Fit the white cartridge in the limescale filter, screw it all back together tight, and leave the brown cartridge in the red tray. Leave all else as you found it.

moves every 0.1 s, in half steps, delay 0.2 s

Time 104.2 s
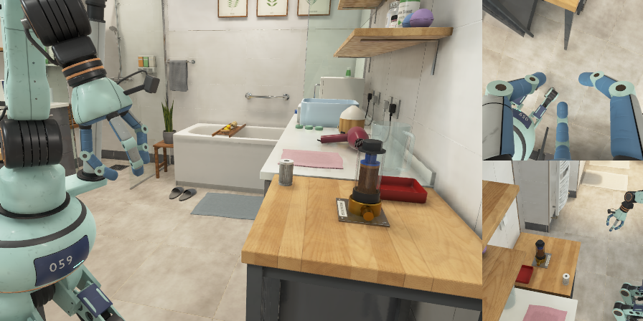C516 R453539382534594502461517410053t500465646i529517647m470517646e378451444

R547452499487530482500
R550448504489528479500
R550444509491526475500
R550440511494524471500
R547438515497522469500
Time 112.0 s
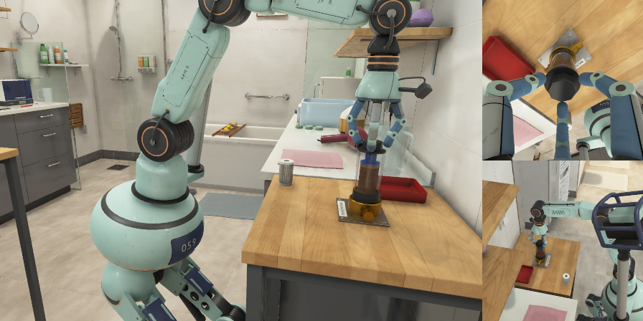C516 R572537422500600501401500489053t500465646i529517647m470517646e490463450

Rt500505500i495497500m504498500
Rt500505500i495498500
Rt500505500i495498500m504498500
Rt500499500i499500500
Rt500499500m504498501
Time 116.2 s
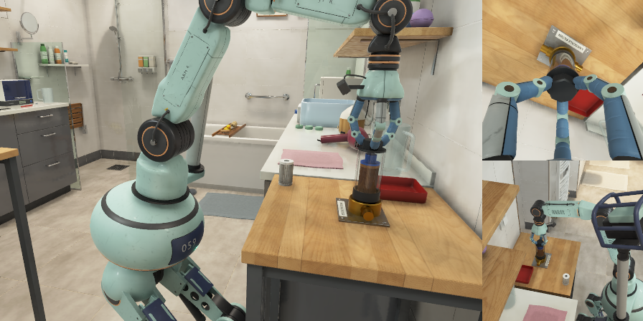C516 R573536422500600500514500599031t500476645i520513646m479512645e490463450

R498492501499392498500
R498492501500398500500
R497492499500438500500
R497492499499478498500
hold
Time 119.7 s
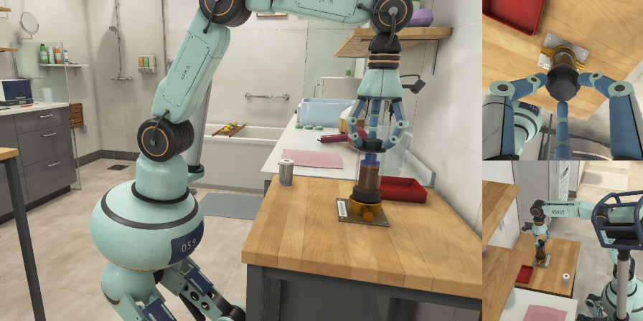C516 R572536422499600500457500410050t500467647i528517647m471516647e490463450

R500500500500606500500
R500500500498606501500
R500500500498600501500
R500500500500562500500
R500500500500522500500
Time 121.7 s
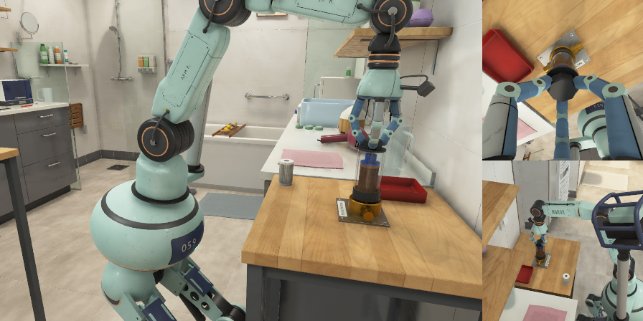C516 R572536422500600500403500474033t500475646i521513646m479511646e490463450

R500496500502396499500t500519491i477484486m525487485
R500496500502396499500t500522490i474483484m528485483
R500496500500398500500t500523489i473482482m529484481
R500494500500396500500
R500494500500396500500
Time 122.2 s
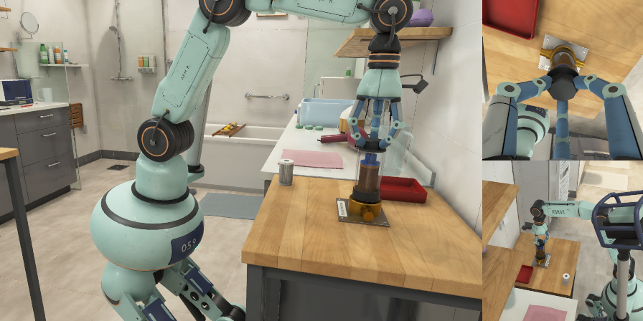C516 R572535422500600500466500406032t500475646i521513646m479511646e490463450

R498494501500398500500
R499492503502398499500
R499492503502398499500
R498492501500396500500
R498492501500396500500
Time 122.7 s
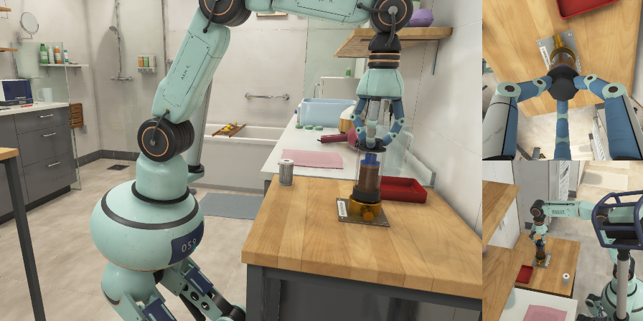C516 R572535422500600500559500419032t500476646i521513646m479511646e490463450

R499492503500396500500
R498492501500396500500
R498492501500396500500
R498492501500398500500i473481482m530485481
R498492501500398500500
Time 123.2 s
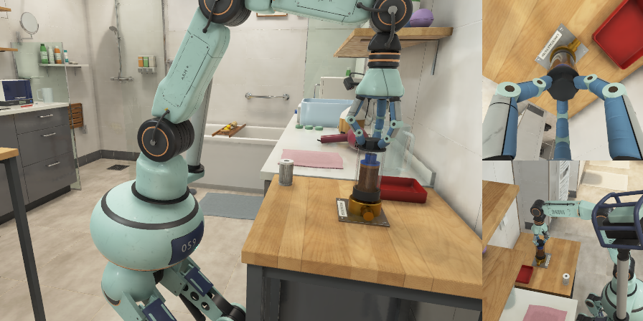C516 R573535422500600499600500504032t500476646i521513646m479511646e489462450

R498492501500396500500
R497492502500396500500
R497492502500396500500
R498492501500398500500
R498492501500398500500
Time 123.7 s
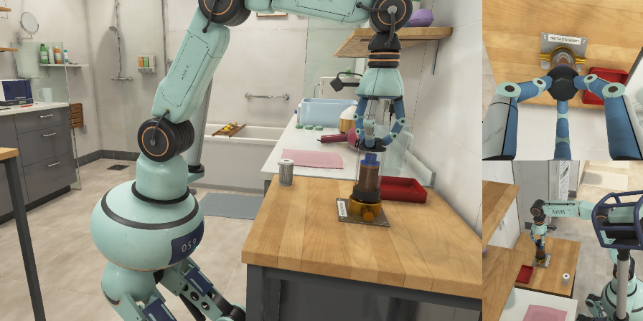C516 R573535422501600500552500585032t500476646i521513646m479512646e489462450

R497492502500396500500
R497492499500396500500
R497492499500398500500
R497492499500396500500
R497492499500404500500
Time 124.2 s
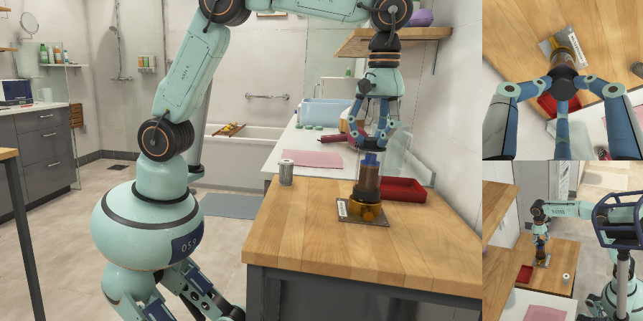C516 R573535422500600500458500591032t500476646i521513646m480512646e489462450

R497494499500440500500
R497494499500478500500
hold
hold
R497496499t500517493i479485488m524489487
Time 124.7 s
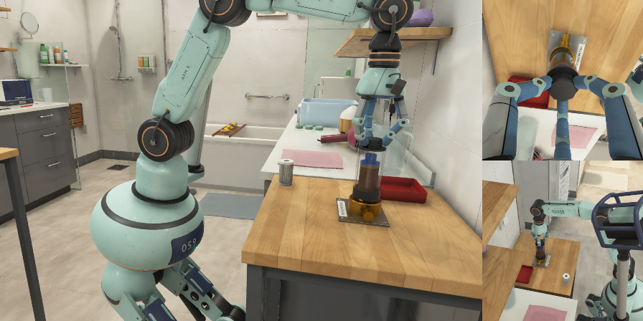C516 R573535422500600501416499555032t500476646i521513646m480512646e490463450

R497498499499506498500t500506498i493495497m509496497
R497500499499510498500t500499500i501501500m499500500
R498500501500520500500t500497500i502502500m497501500
R500500500501554502500t500496500i504503500m496502500
R500502500501590502500t500494500i505504500m493504500
R500502500498604501500i505502500m495504500
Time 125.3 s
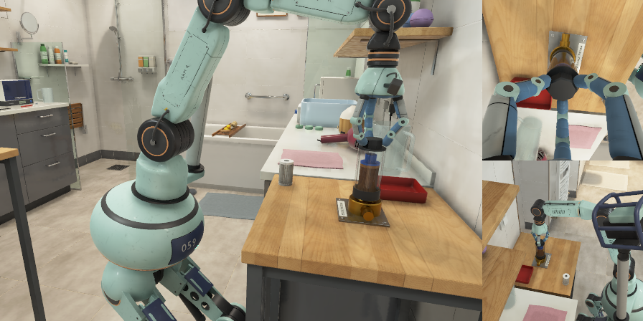C516 R572535422501600500421501561037t500473647i523513647m478512647e489462450

R500502500498606501500t500498500i503501500m497502500
R500500500500606500500i501500500
R500500500500608500500
R500500500500606500500
R500500500500606500500
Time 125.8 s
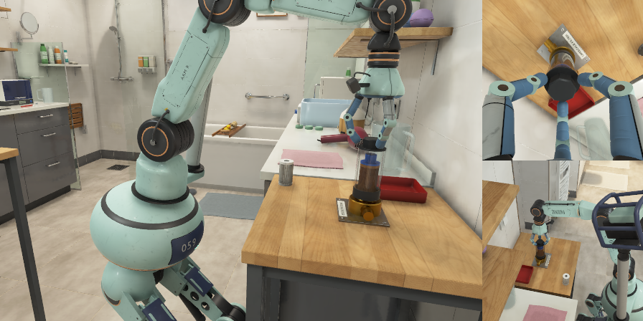C516 R572535422500600500502500600049t500467647i528516647m472516647e489462450

R500500500500608500500
R500500500500608500500
R500500500500606500500
R500500500500608500500
R500500500500608500500
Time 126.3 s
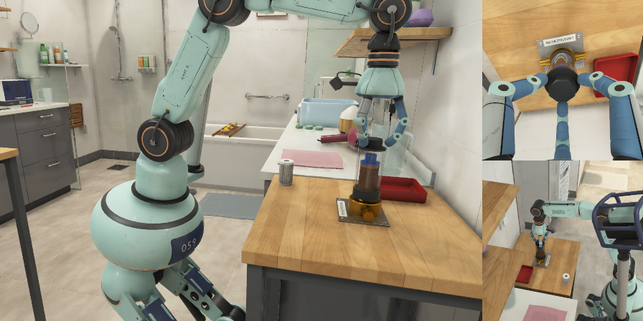C516 R572535422500600499586500551049t500468647i528516647m472516647e489462450

R500500500500606500500
R500500500500608500500
R500500500500606500500
R499500498500608500500
R499500498500606500500
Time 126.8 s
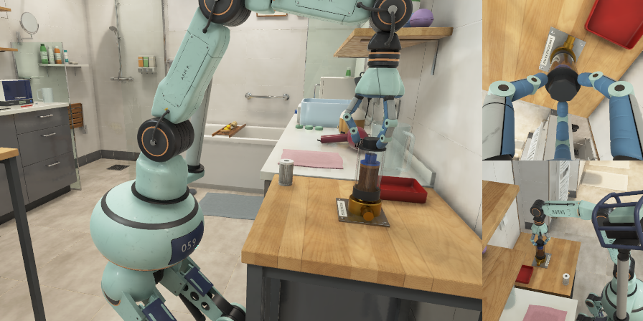C516 R572535422500600500588500453049t500468647i528516647m472516647e490463450

R500500500500608500500
R501500502500608500500
R500500500500608500500
R500500500500606500500
R500500500500608500500
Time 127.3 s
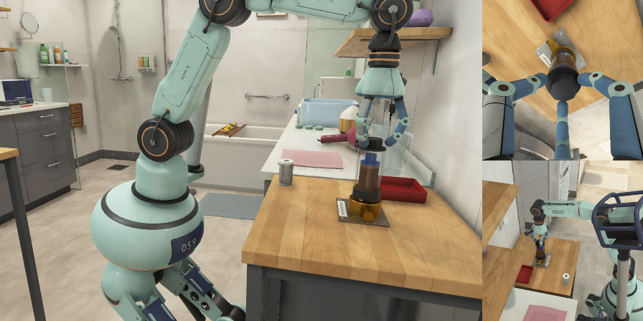C516 R572535422499600500506500400049t500468647i528516647m472516647e490463450

R500500500500608500500
R500500500500606500500
R500500500500606500500
R500500500498608501500
R498500501498600501500
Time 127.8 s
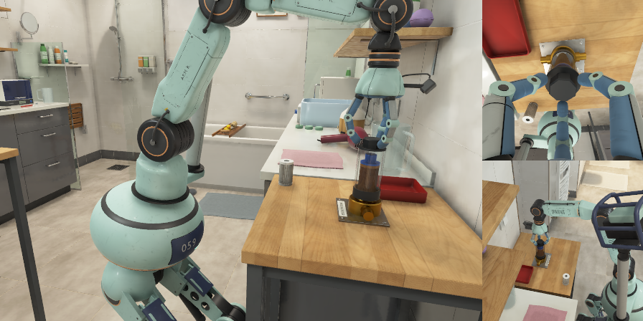C516 R572535422500600501418500442049t500468647i528516647m472516647e490463450

R500500500500562500500
R500500500
hold
R500500500500500500500
hold
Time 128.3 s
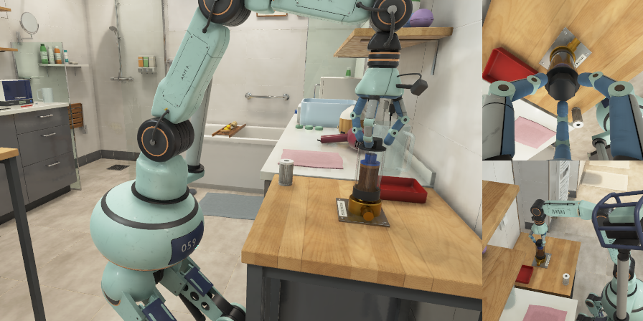C516 R572535422500600500400500507049t500468647i528516647m472516647e489462450

Rt500505500i496498500m505497500
R500500500500498500500
R501500502500496500500t500505500i496498500m505497500
R501500502500496500500t500505500i496497500m505497500
R500500500500496500500t500505500i496497500m505497500
R500500500500496500500t500500499i496497500m505497500
R498500501500496500500t500506498i494496498m507496497
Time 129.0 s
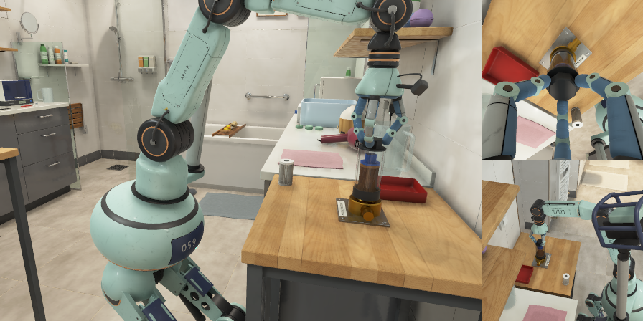C516 R572535422500600500400500505038t500473647i524514647m478513647e489462450

R500500500500494500500t500515493i483490491m518490490
R500500500500490500500t500524489i473485484m527485483
R500500500500472500500t500525488i472483482m529484481
R500500500500450500500
R500498500500424500500t500523489m529485482
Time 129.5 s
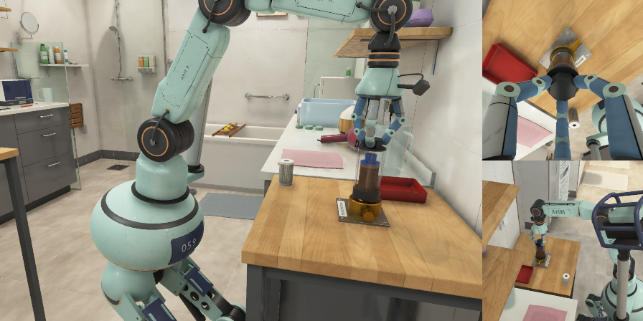C516 R572535422500600500400500499033t500475646i522513646m480511647e489462450

R500498500500402500500
R500496500500394500500
R500496500500394500500
R500496500502392499500
R500494500502392499500
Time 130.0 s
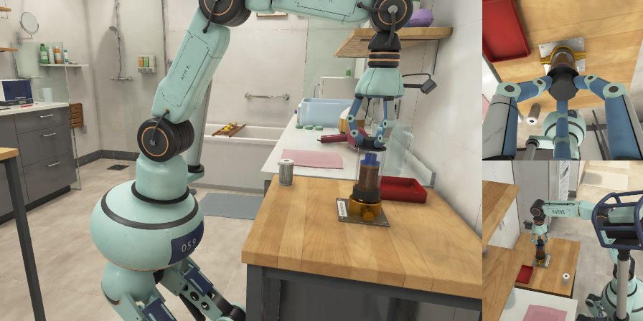C516 R572535422499600500427500432032t500476646i522513646m480511647e490463450

R500494500499392498500
R501494502499390498500
R501494502500392500500
R501492502500392500500
R499492503502394499500
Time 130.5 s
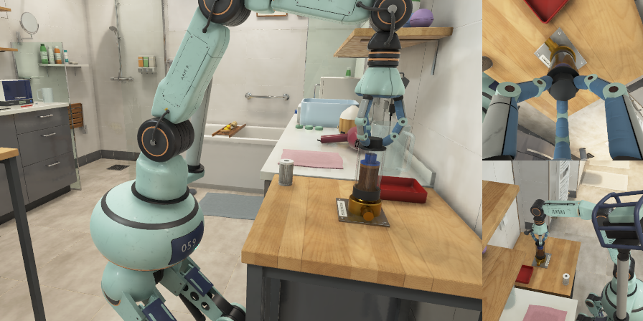C516 R572535422500600500520500402032t500476646i521514646m480511647e489462450

R499492503502392499500i474481483m530485481
R499492503500394500500
R499492503500394500500
R499492503500392500500
R499492503500392500500
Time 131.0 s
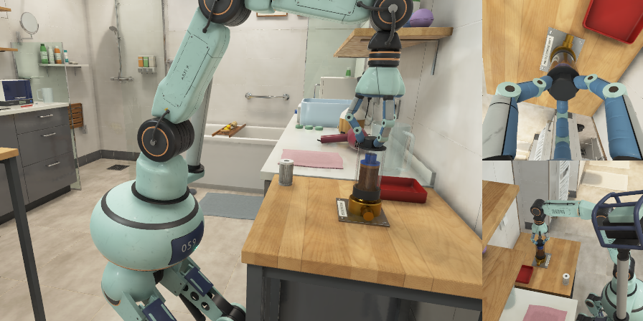C516 R572535422500600500594500465032t500476646i521513646m480511647e489462450

R498492504500392500500
R498492504500392500500
R498492504501394502500
R498492504501392502500
R497492502500392500500
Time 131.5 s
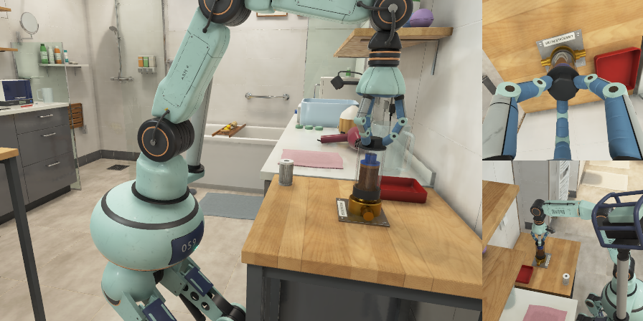C516 R573534422500600499579500562032t500476646i521513646m480511647e489462450

R497492502500392500500
R497492502500394500500
R497496502500392500500
R500500500500392500500m528486482
R500500500500400500500
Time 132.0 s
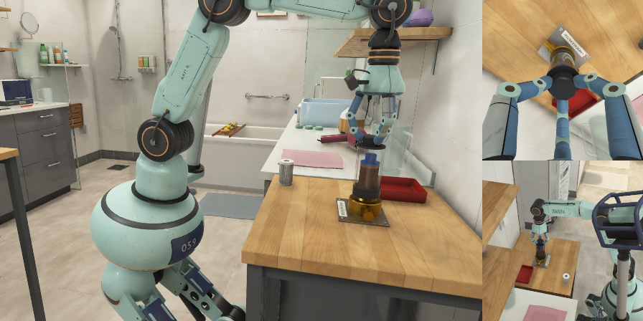C516 R572533422500600500489500599032t500476646i523512646m481511646e489462450

R499500498500438500500
hold
R500500500
R501500502500500500500
R500496500i471484482
